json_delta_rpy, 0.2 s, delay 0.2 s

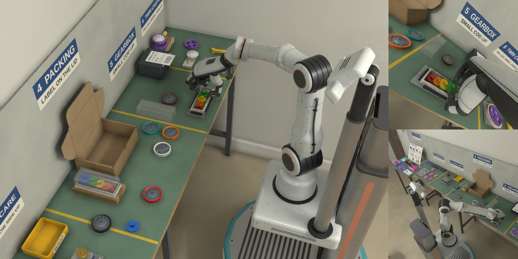R 513 -256 25, 5 1 -100, 100 0 5, 22, tips 24 36 155, 24 97 157, 9 62 98, -14 57 88, -31 57 78. Base. Camera 43 1178 1380, 23 -65 -72, -94 -33 -1

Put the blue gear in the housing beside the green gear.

{"arm": {"position": {"x": -0.4, "y": 0.2, "z": 2.7}, "middle": {"middle_x": 0.0, "middle_y": -0.2, "middle_z": 1.0}, "ring": {"ring_x": 0.0, "ring_y": 0.0, "ring_z": 1.4}}}
